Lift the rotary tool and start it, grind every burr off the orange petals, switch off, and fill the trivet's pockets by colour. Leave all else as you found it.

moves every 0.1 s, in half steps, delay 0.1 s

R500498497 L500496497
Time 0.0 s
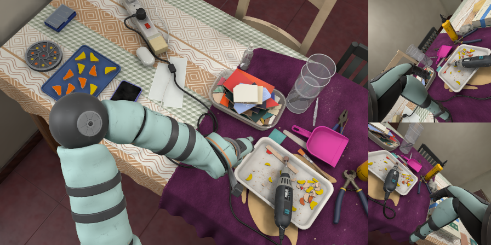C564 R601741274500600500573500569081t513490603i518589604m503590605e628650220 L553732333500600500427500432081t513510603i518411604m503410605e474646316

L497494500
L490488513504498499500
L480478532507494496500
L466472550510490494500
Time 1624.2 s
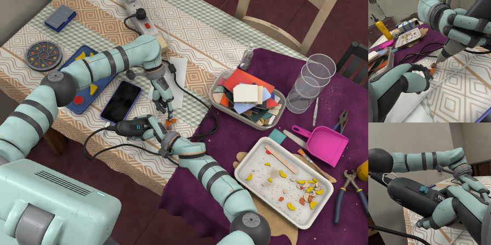C564 R485770371409541500491481598014t511514606i521547604m505533591e557728289 L503786396474592472414491550000t527435579i524408602m504466553e440730379

R503496500
Li494511503
hold
hold
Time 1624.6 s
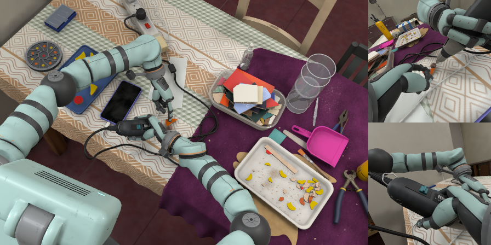C564 R485770371409541500491481598014t511514606i521547604m505533591e557728289 L503786396474592472414491550000t527435579i524407602m504466553e440730379

hold
R500496500
Li494512503
R500496500
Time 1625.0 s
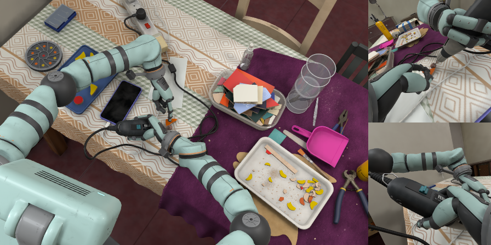C564 R485770371409541500491481598014t511514606i521547604m505533591e557728289 L504786396474592472414491550000t527435579i524407602m504466553e440730379

R498496501499502498500
hold
R500496500502500499500
hold
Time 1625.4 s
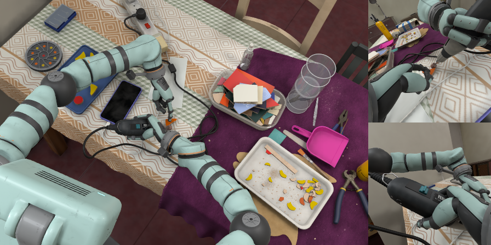C564 R485770371409541501492481598014t511514606i521547604m505533591e557728289 L504786396474592472414491550000t527435579i524408602m504466553e440730379

R503496500
hold
hold
hold
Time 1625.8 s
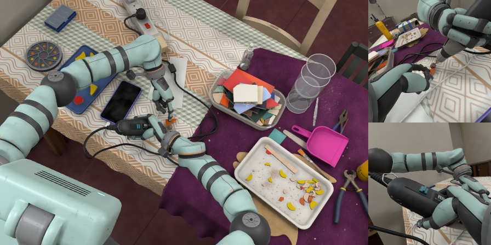C564 R485770371409541501492480598014t511514606i521547604m505533591e557728289 L504786396474592472414491550000t527435579i524408602m504466553e440730379

hold
Li494511503
hold
hold
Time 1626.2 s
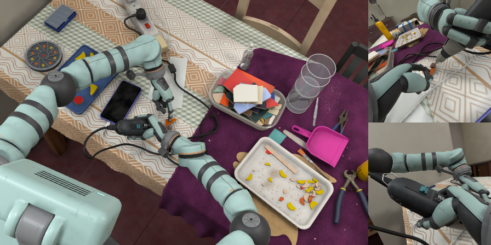C564 R485770371409541501492480598014t511514606i521547604m505533591e557728289 L504786396474592472414491550000t527435579i524408602m504466553e440730379

hold
hold
hold
hold
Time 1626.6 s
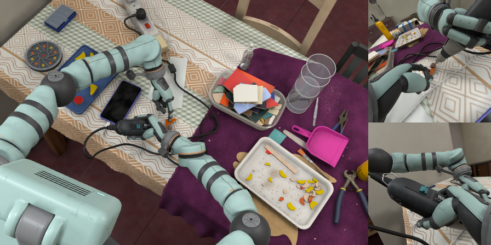C564 R485770371409541501492480598014t511514606i521547604m505533591e557728289 L504786396474592472414491550000t527435579i524408602m504466553e440730379

hold
hold
hold
R501498502
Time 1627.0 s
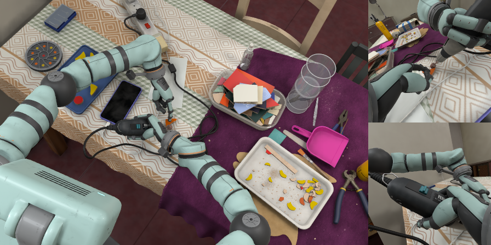C564 R485770371409541501492480598014t511514606i521547604m505533591e557728289 L504786396474592472414491550000t527435579i524408602m504466553e440730379

hold
hold
hold
hold
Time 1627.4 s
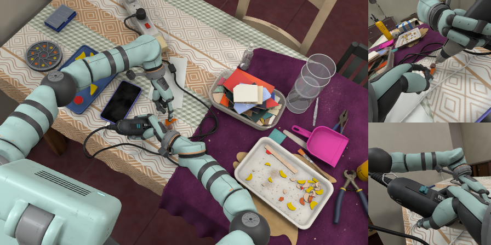C564 R485770371409541501492480598014t511514606i521547604m505533591e557728289 L504786396474592472414491550000t527435579i524408602m504466553e440730379

hold
hold
hold
hold
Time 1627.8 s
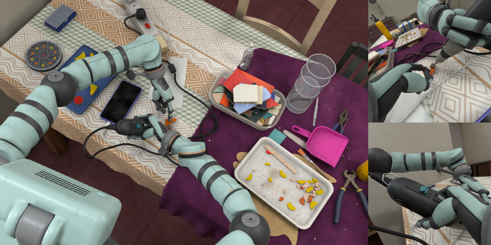C564 R485770371409541501492480598014t511514606i521547604m505533591e557728289 L504786396474592472414491550000t527435579i524408602m504466553e440730379

hold
hold
hold
hold
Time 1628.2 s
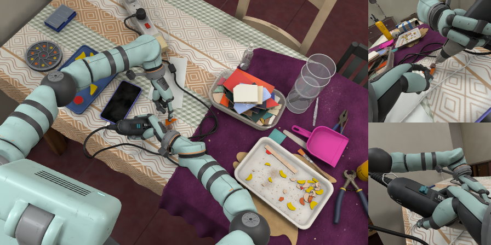C564 R485770371409541501492480598014t511514606i521547604m505533591e557728289 L504786396474592472414491550000t527435579i524408602m504466553e440730379

hold
hold
hold
R501496502
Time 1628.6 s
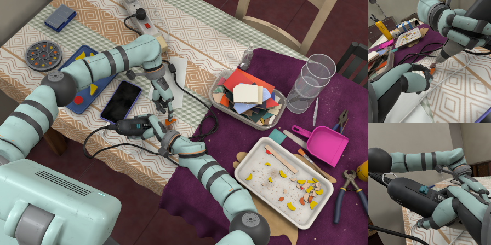C564 R485770371409541501492480598014t511514606i521547604m505533591e557728289 L504786396474592472414491550000t527435579i524408602m504466553e440730379

hold
hold
hold
hold
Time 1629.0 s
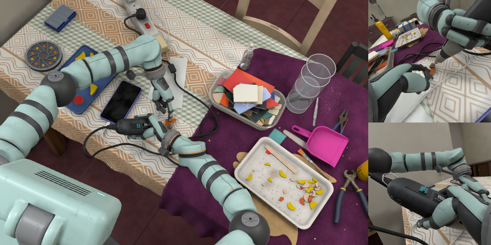C564 R485770372409541501492480598014t511514606i521547604m505533591e557728290 L504786396474592472414491550000t527435579i524408602m504466553e440730379

hold
hold
hold
R500496500
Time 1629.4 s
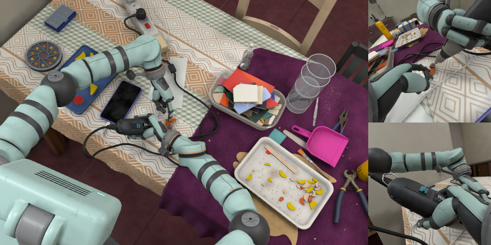C564 R485770372409541501492480598014t511514606i521547604m505533591e557728290 L504786396474592472414491550000t527435579i524408602m504466553e440730379

R501496502500502500500
hold
R500498500 Li494510504
hold
